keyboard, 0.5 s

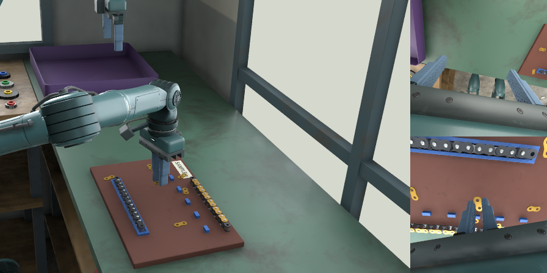R -60 670 1139, 0 100 0, -65 0 76, 13. L -224 461 1514, 0 100 0, 39 0 -92, 110. Base. Camera 727, 3 44 90, 100 -7 0

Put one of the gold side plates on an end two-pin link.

R> a20 r3 s76 q41 x13
